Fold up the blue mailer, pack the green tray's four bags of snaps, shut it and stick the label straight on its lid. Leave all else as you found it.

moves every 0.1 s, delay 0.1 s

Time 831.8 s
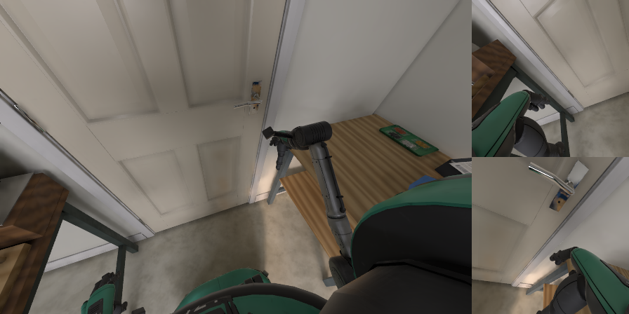C548 R543607350492600504507497600096t515488623i524606624m506606625r490540566l478539560e568604256 L411671252490599514557517420077t515487624i521394624m504394626r487393621l479462554e437583154 E480542

R607506486500532497500e523494474
R604500479500530495500e522493475
R597495474501528494500e519492476
R588491471502526494500e517492478
R576488470503523494500e515492480
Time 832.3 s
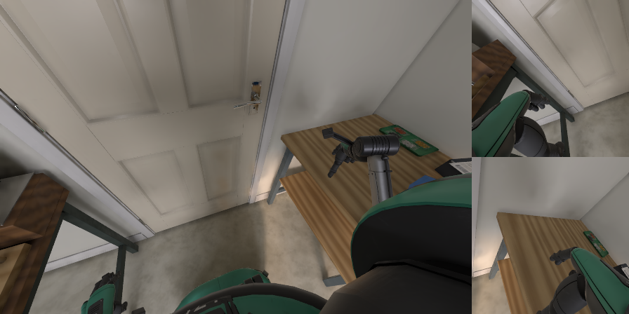C548 R596608341501600507557494582096t515488623i524606624m506606625r490540566l478539560e578601243 L411671252490599514557517420077t515487624i521394624m504394626r487393621l479462554e436583154 E480542

R562487472502518494500e513493483
R546487477502514495500e510494487
R531490484501510496500e506495491
R516494491e503497495
Re501499498
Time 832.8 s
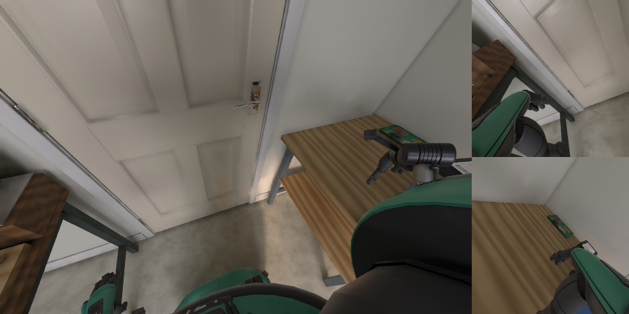C548 R622602330510599509576487564096t515488623i524606624m506606625r490540566l478539560e584598236 L411671252490598514557517420077t515487624i521394624m504394626r487393621l479462554e437583154 E480542

hold
hold
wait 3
R500500501
hold
hold
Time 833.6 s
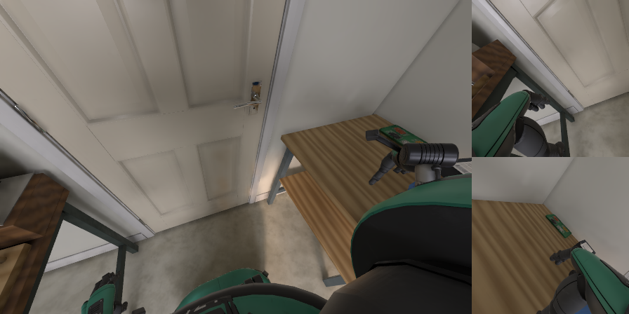C548 R622602329510599509576486564096t515488623i524606624m506606625r490540566l478539560e584597235 L411671252490599514557517420077t515487624i521394624m504394626r487393621l479462554e437583154 E480542

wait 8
Re494504503
R500500500e483510510
Re474514516
Re470514519
R499501500e472512518
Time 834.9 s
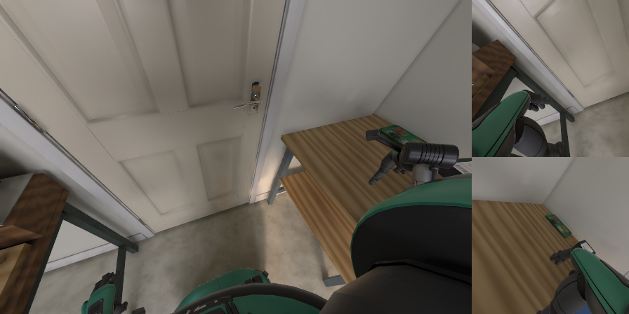C548 R622602330510599509576486564096t515488623i524606624m506606625r490540566l478539560e578601239 L411671252490598514557517420077t515487624i521394624m504394626r487393621l479462554e437583154 E480542

Re483507511
hold
hold
hold
hold
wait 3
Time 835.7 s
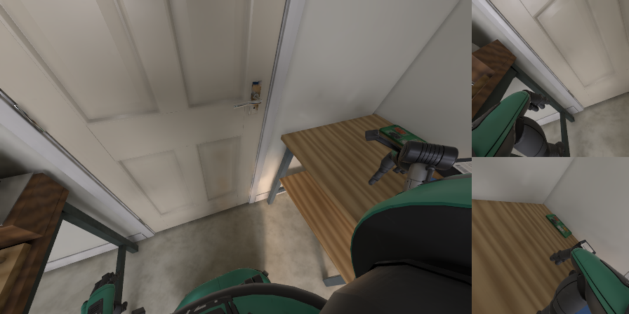C548 R622602329511599509576486564096t515488623i524606624m506606625r490540566l478539560e571604244 L411671252490599514557517420077t515487624i521394624m504394626r487393621l479462554e437583154 E480542

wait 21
R519494502499503501500t500509502i500493501m500496500
R538489504499505502500t500514501i500488501m500491500
R548486506499506503500t500515501i500486501m500488500
R545487506498506503500t500511500i500488500m500488500
R528491503t500512500i500489500m500488500
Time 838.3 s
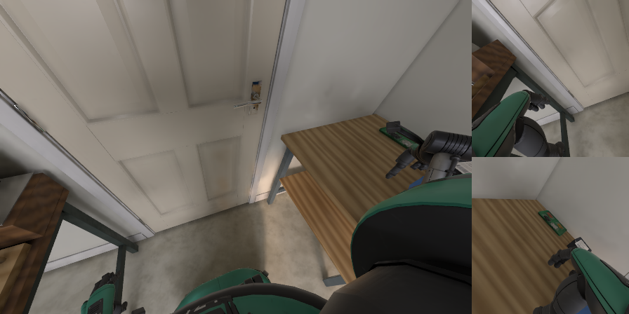C548 R635599331508599507580489560080t515501624i524593626m506598625r490540566l478539560e578601251 L411671252490599514557517420077t515487624i521394624m504394626r487393621l479462554e437583154 E480542

R510496501500502500500t500511500i500489500m500488500
Rt500505500i500496500m500489500
Rt500503500i500496500m500495500
Rt501500500i500499500m500500499
Rt501511499i500493499m500496499r500500498l501500499
